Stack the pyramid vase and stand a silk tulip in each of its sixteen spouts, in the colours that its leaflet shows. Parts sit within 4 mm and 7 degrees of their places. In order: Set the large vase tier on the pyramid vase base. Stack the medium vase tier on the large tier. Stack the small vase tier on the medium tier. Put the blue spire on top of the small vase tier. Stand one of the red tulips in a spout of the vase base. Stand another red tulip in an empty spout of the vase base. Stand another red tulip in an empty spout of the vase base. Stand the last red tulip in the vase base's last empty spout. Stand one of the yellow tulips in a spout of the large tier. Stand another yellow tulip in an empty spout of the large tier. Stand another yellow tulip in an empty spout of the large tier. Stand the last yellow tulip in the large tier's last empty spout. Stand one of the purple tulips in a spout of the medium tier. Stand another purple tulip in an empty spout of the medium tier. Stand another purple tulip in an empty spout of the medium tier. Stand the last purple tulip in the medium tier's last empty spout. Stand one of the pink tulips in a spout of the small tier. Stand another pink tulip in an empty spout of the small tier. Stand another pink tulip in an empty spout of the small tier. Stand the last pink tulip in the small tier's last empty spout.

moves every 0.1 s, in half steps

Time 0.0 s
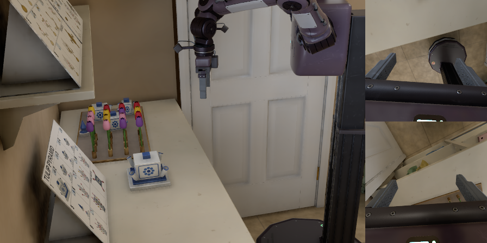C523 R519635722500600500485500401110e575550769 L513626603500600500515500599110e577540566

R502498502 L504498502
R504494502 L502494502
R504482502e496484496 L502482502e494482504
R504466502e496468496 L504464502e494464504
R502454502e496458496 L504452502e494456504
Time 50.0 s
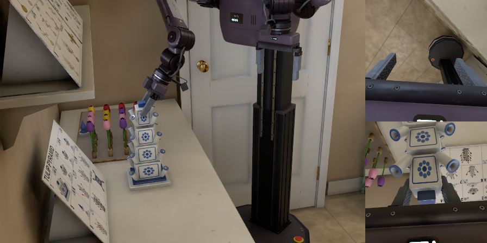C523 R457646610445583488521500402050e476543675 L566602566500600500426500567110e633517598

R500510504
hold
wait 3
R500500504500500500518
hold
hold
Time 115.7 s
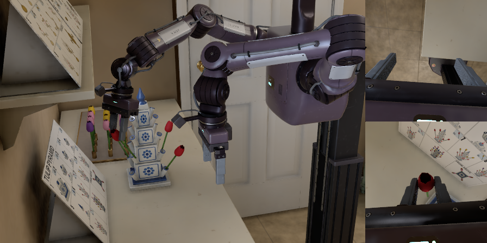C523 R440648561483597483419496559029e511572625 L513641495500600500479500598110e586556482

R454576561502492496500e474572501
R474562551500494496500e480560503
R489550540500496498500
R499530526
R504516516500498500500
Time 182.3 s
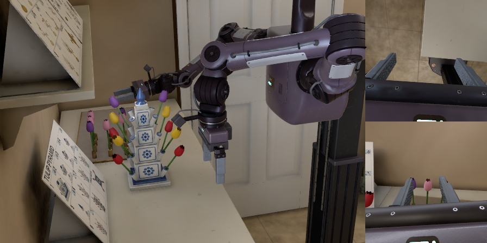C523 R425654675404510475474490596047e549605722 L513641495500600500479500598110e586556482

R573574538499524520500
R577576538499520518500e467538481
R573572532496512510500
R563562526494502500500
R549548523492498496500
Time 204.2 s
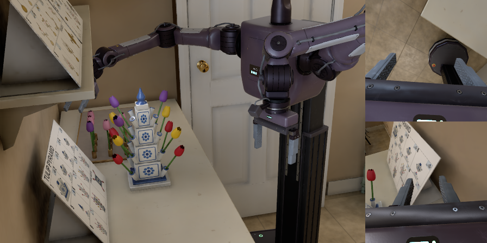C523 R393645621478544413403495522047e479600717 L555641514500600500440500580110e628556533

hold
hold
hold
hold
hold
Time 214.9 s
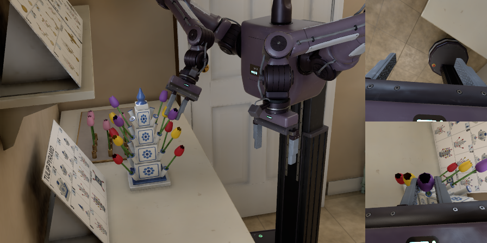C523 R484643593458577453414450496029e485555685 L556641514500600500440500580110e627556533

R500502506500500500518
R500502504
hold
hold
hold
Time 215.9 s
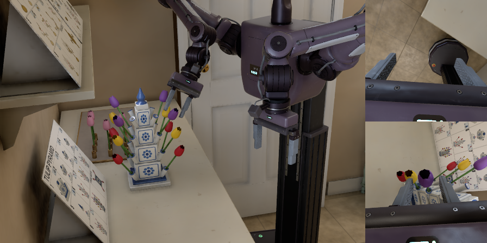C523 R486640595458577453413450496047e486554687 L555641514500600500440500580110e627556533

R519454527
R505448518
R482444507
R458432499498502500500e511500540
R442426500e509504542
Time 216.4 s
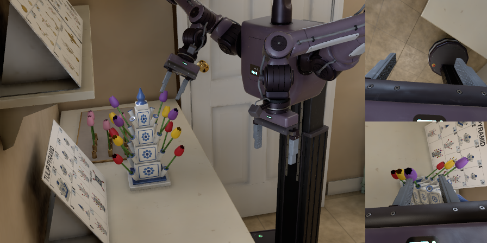C523 R481624598457577452414450497047e490552698 L555641514500600500440500580110e627556533

R442436506494508494500e503510538
R452454511490516488500
R470474509492514490500
R486488504496510494500
hold
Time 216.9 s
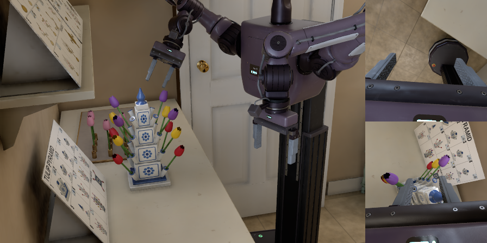C523 R472615599458577452410457509047e490554705 L555641514500600500440500580110e627556533

R502498502
hold
hold
hold
B492497500
B478491499
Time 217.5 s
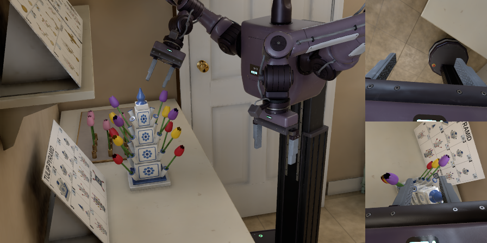C523 R472615599458577453410457508047e491554706 L556641514500600501440500580110e627556534

B464486499
B455483499
B450481498
R502498504498500500500 B452481498
B460484499
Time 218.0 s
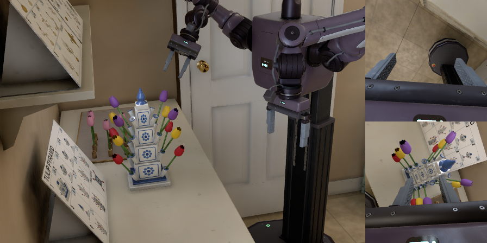C523 R487614624457576452411456509047e505554729 L570640538500600500440500580110e641556555

B472489499
B486495500
hold
hold
hold
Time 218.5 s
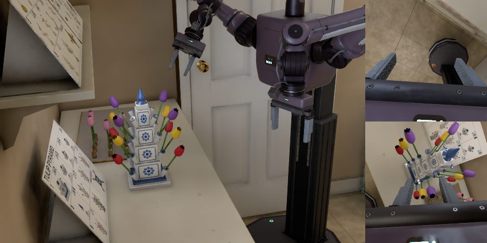C523 R489615629458577452410457509047e509554736 L573641544500600500440500580110e644556562

hold
hold
hold
hold
hold
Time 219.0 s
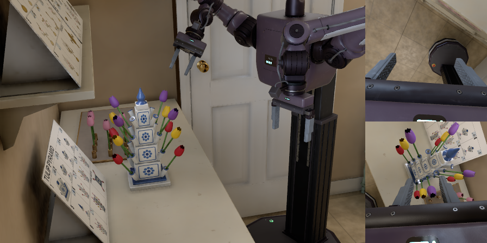C523 R490615630458577452411456509047e509554736 L573641544500600500440500580110e645556562

hold
R498488500
R496478500
R488478500498504496500
R480486499494512490500
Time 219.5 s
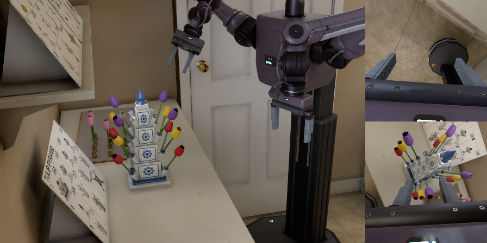C523 R488612629458577452410458511047e510554736 L573641544500600500440500580110e645556562

R472494501487526480500
R468500505483538471500
R464504513479548463500
R461508519477556461500
R459512525477558459500e490518506
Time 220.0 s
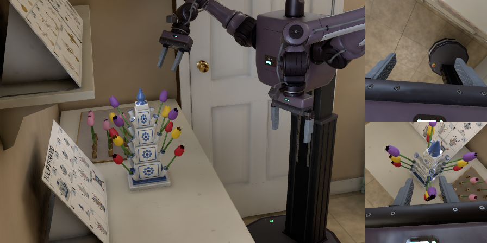C523 R479612631463581454414489550047e506559737 L573641544500600500440500580110e645556562

R459514527479558459500
R459516529481560461500
R457522529481560463500
R455524531481560463500
R455524533483562463500
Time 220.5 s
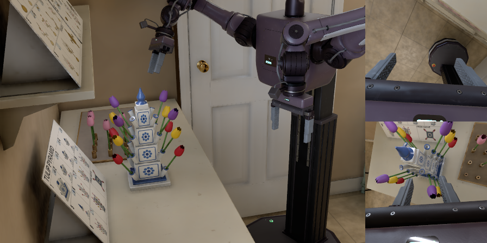C523 R466618638470585457459529587047e503565740 L573641544500600500440500580110e645556562

R453528535485562462500
R453530535485564464500e492516500
R451534536485564464500e492516498
R451536534487564466500e490518494
R449542534487564466500e488518488
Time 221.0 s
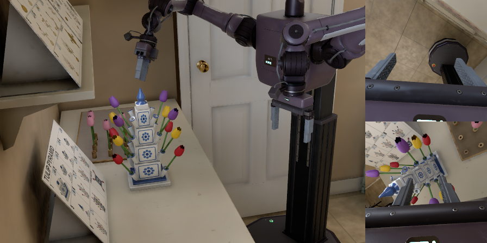C523 R452627647476589462528544585047e501571741 L573641544500600500440500580110e645556562

R447542532489566466500
R445546532489566466500
R445550530489566468500
R443554528491566470500
R443556526493566470500
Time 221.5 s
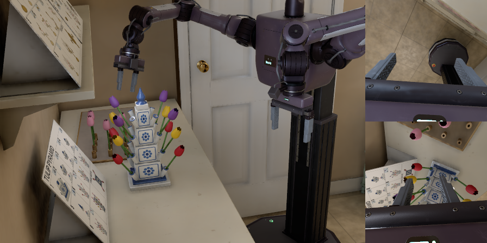C523 R436641656482592466584532543047e497577737 L573641544500600500440500580110e645556562

R443562524493568470500
R443564518493568472500
R444566514495566474500
R450562510497560476500e482528431
R464550503497548482500
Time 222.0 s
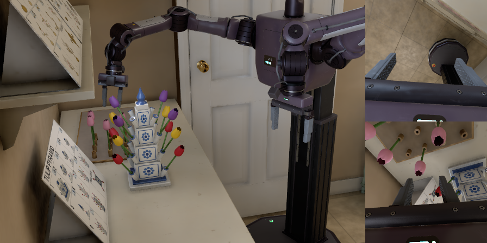C523 R420660660488595470598507482047e491585722 L573641544500600500440500580110e645556562

R478536499498536488500
R490524498498522492500
R498512500500510498500
hold
R504500502500500500500
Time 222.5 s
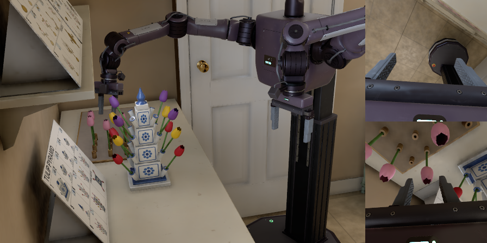C523 R416666659489595472593500463047e490589716 L573641544500600500440500580110e645556562

hold
hold
hold
hold
R506498502
hold
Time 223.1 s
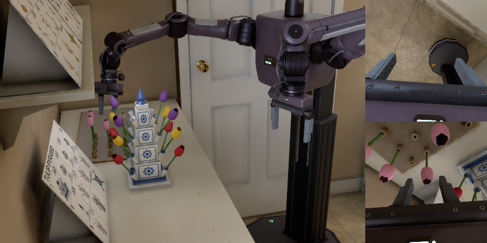C523 R416666659489595472593500464047e490589716 L573641544500600500440500580110e645556562

R506498502
hold
hold
R502502496
R500510490
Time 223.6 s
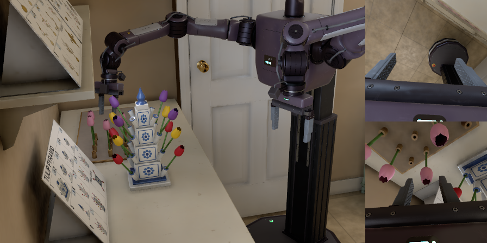C523 R417666659489595472593500463047e490589716 L573641544500600500440500580110e645556562

R498526488
R498538486
R498546486
R498544488498500500479
R500530492
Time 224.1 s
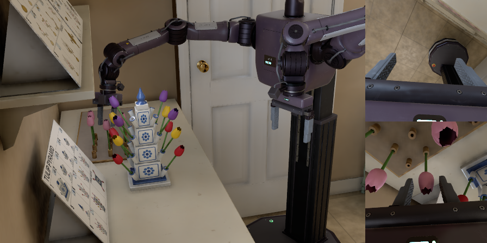C523 R415677655489595471593499464047e489595709 L573641544500600500440500580110e645556562

R502514496500500502500
R504504500
hold
hold
hold
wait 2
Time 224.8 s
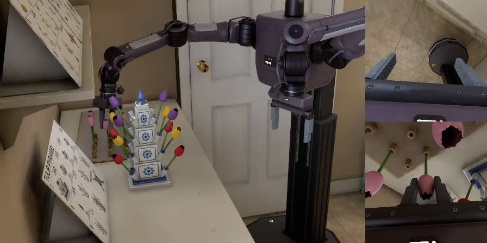C523 R415679654489595471593500464029e489597708 L573641544500600500440500580110e645556562

R504484502
R504468502
R504452502
R506444502
R520452495
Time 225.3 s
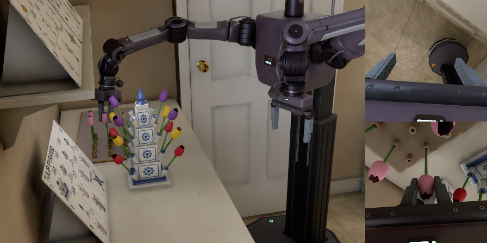C523 R415670654489595471593500463029e490592709 L573641544500600500440500580110e645556562

R538462487502498502500
R559452482502488504500e505468542
R577430480498474508500e510458556
R588414483494456512500
R590406485493440518500
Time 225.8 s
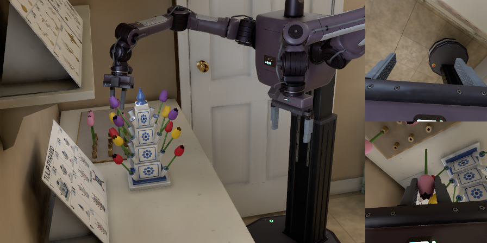C523 R431653649488594468598506482029e492583725 L573641544500600500440500580110e645556562

R588402489491434522500
R584402491489432524500
R582406491489430526500
R582410491487432528500e523486547
R582414491485434530500
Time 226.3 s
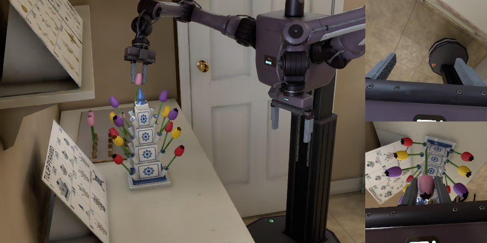C523 R454628647490587452585532541029e499578743 L573641544500600500440500580110e645556562

R582420491485436532500
R578436492487444530500
R568452488487454526500
R556472486491468518500
R546488487494484508500
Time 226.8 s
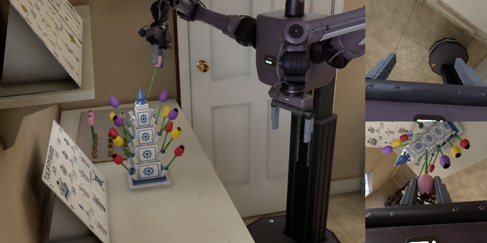C523 R473612644494579439546557568029e504580753 L573641544500600500440500580110e645556562

R536502485496494502500
R525514483
R514516488498498500500
R504512494
hold
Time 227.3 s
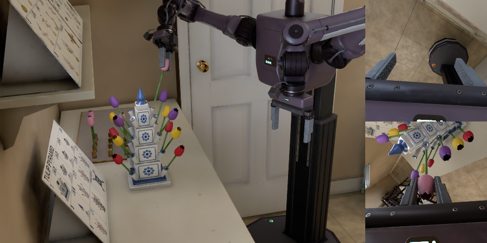C523 R478615640495577437543559568029e504581753 L573641544500600500440500580110e645556562

R502500500
hold
hold
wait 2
R500500502
hold
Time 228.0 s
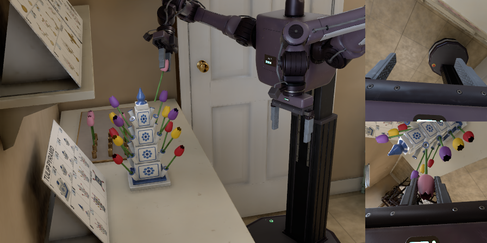C523 R478615640495577437543559568029e504581753 L573641544500600500440500580110e645556562

hold
R502498502
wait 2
R496510494500502500500
R490522486500502502500
R490530484e494496488
R492530484
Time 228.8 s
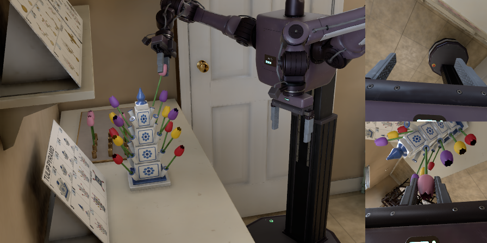C523 R476620637495577437544559568029e503581751 L573641544500600500440500580110e645556562

R492530486
R494530488
R494522490
R496516494
R500508496
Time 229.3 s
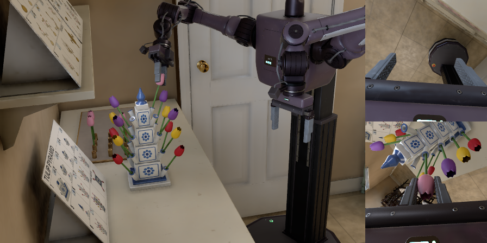C523 R474627633494577437544559568029e501582749 L573641544500600500440500580110e645556562

hold
hold
hold
R502500502500500500518
hold
hold
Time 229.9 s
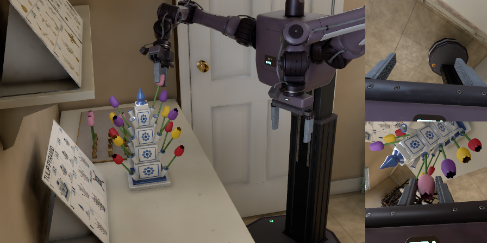C523 R474627633494577437544559568042e501582749 L573641544500600500440500580110e645556562

hold
hold
hold
R502490506
R502480516
R503464530
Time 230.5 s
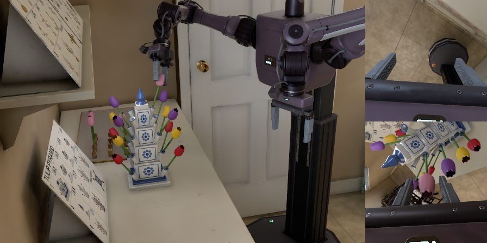C523 R474626635494577437544559568047e502582750 L573641544500600500440500580110e645556562

R505448544
R497444548502506496500
R481452547504518490500
R463464543506534484500
R445478540507548476500e498478486
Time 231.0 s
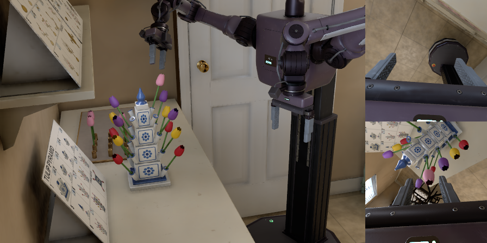C523 R470613647491579439557554562047e505581754 L573641544500600500440500580110e645556562

R435494536507560472500e495474480
R431506532507566472500
R429518530507570474500
R429530528505570476500e489480468
R427536526501570478500e491482472
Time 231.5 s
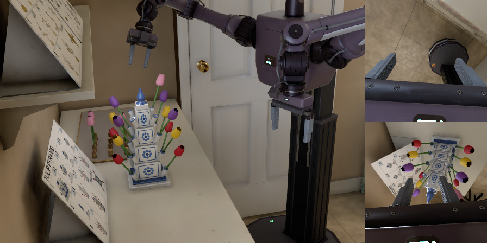C523 R450616655479586454594530515047e503576748 L573641544500600500440500580110e645556562

R427542524499572480500e485490466
R429550524499574482500e481500463
R429556524498574484500e481504461
R429562524496574486500
R429568522494574490500
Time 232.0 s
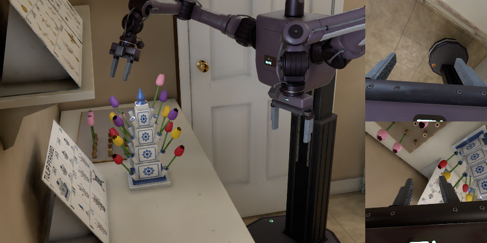C523 R429631662468590471585513448047e498576739 L573641544500600500440500580110e645556562

R429576522492574492500
R427584522492574494500
R429588520490570496500
R432592516490562498500
R444584512492550500500
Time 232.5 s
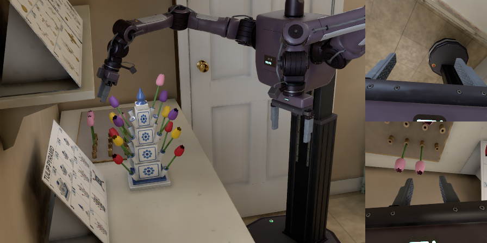C523 R408655668460591488534503406047e492585725 L573641544500600500440500580110e645556562

R460568505494536502500
R476546501496522504500
R488526500498510502500
R498510500
R502502500
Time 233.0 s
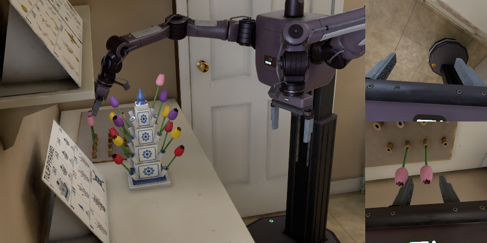C523 R401667668458590494515500401047e490592717 L573641544500600500440500580110e645556562

hold
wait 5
R504498502
hold
hold
R496512500498502502500
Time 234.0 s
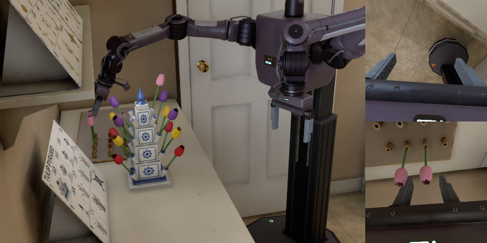C523 R401667668457590493515500401047e490592717 L573641544500600500440500580110e645556562

R488530500
R482546499
R478550497500500500479
R484538498
R494518500
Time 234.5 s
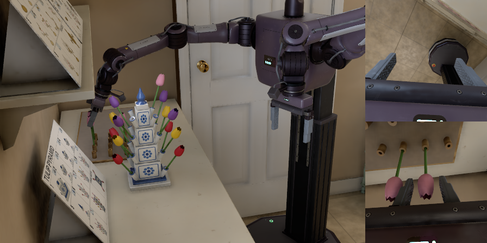C523 R395679667457590494514500401047e489599709 L573641544500600500440500580110e645556562

R500504502
hold
hold
hold
R504500502
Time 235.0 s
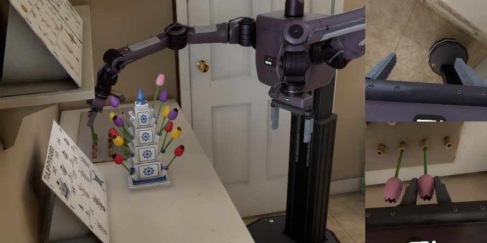C523 R395679667457590493514499401029e489600708 L573641544500600500440500580110e645556562

hold
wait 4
R504500504
hold
hold
R504484504
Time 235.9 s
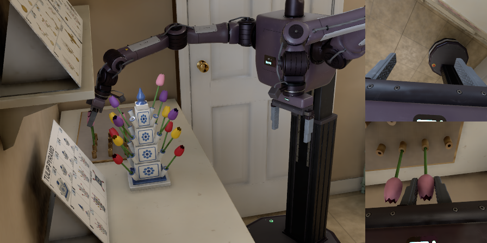C523 R395679667457590493514499401029e489600708 L573641544500600500440500580110e645556562

R504468504
R504450500
R508440496e502470494
R519438481498500500500e504462500
R535438469498498500500e504466508
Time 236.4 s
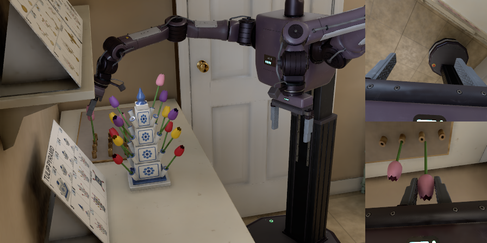C523 R398665665457590492515499401029e490592710 L573641544500600500440500580110e645556562

R559430460502490502500
R577418456506480502500
R587414457516460500500
R589418459526440499500
R587426459530432501500e514448494
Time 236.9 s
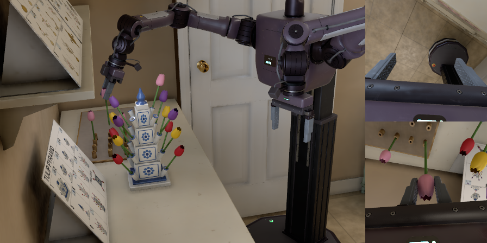C523 R419643653458590490549513414029e492580719 L573641544500600500440500580110e645556562

R585430461530430501500e520438487
R583432461530428501500e525432481
R583434461530430503500e529434477
R585436459528430503500e527442473
R585438457528430501500e533440467
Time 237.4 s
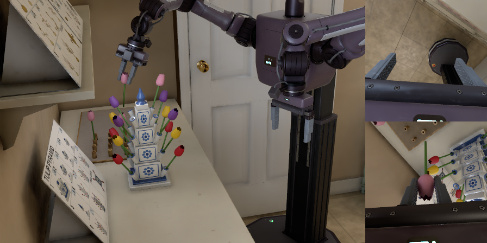C523 R441625641463592489590532470029e499562716 L573641544500600500440500580110e645556562

R587440455526430501500e537440463
R591440451526430501500e545440459
R592440445526432503500e550442448
R596440437524434503500e560444440
R598448431518448501500e562452434
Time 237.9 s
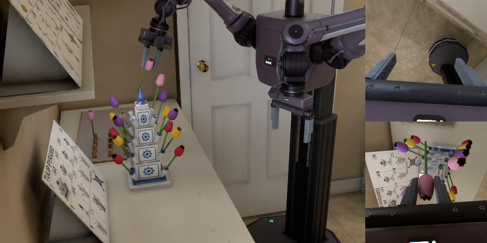C523 R467608625468594489586534538029e513545705 L573641544500600500440500580110e645556562

R594454425512464500500e558466426
R587468417508480500500e561476416
R575482414504492500500e559490408
R558500420e543506413
R538516433500500498500
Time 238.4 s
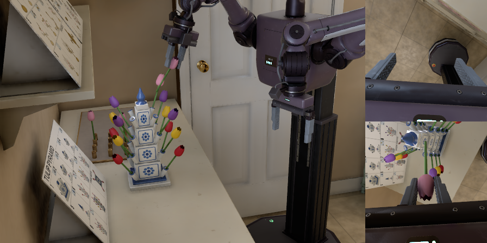C523 R487604602470595492581530551029e529540684 L573641544500600500440500580110e645556562

R518526449500500498500
R505532464500500500500
R495536478500500500500
R492536490
R492526498500500500500
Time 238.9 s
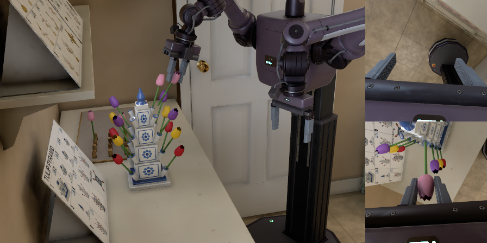C523 R487613593470595492581529551029e529546673 L573641544500600500440500580110e645556562

R494514504
R496506506
hold
hold
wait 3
R498498506
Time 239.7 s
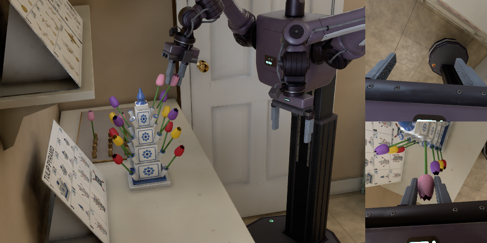C523 R486614594470595492581529551029e528547673 L573641544500600500440500580110e645556562

hold
hold
hold
R504504498
R504512492498498500500
R502516490496498500500
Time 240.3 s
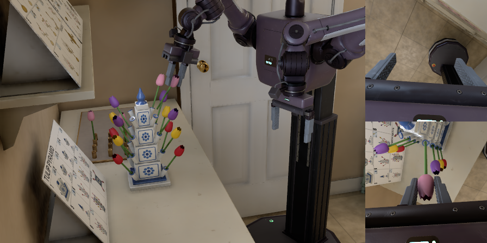C523 R487616592470595492581530551029e528547672 L573641544500600500440500580110e645556562

R500518496
R494520504
R490522508
R488524512
R488526514
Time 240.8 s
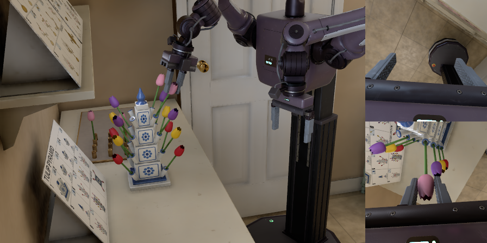C523 R485622592470595491580530551029e524550673 L573641544500600500440500580110e645556562

R486526514
R488526512
R490520510
R494512508
hold
